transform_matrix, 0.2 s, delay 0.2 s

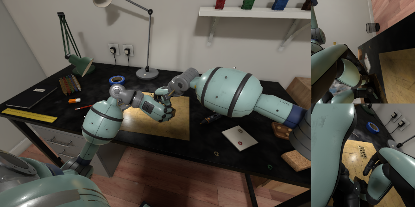R 529 242 68, 0 1 -100, 41 91 1, 5, tips 18 32 107, 18 62 108, 7 43 72, -10 41 64. L 489 185 91, 75 -36 -55, 42 91 -2, 0, tips 17 -41 124, 18 -52 125, 6 -45 63, -10 -43 55. Camera 121 42 477, 67 38 -64, 49 -87 -1
right matrix: -0.911 0.412 0.004 0.529 0.412 0.911 0.006 0.242 -0.001 0.007 -1.000 0.068; gripper: 0.005; thumb: 0.018 0.032 0.107; index: 0.018 0.062 0.108; middle: 0.007 0.043 0.072; ring: -0.010 0.041 0.064
left matrix: -0.508 0.425 0.749 0.489 0.219 0.905 -0.365 0.185 -0.833 -0.022 -0.552 0.091; gripper: 0.000; thumb: 0.017 -0.041 0.124; index: 0.018 -0.052 0.125; middle: 0.006 -0.045 0.063; ring: -0.010 -0.043 0.055

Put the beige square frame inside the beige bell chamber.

right matrix: -0.911 0.411 0.004 0.530 0.411 0.911 0.006 0.244 -0.001 0.007 -1.000 0.082; index: 0.018 0.061 0.108; ring: -0.010 0.041 0.065
left matrix: -0.508 0.425 0.750 0.489 0.219 0.905 -0.365 0.185 -0.833 -0.021 -0.552 0.091; thumb: 0.021 -0.053 0.120; index: 0.019 -0.039 0.119; middle: 0.006 -0.045 0.062; ring: -0.010 -0.042 0.056
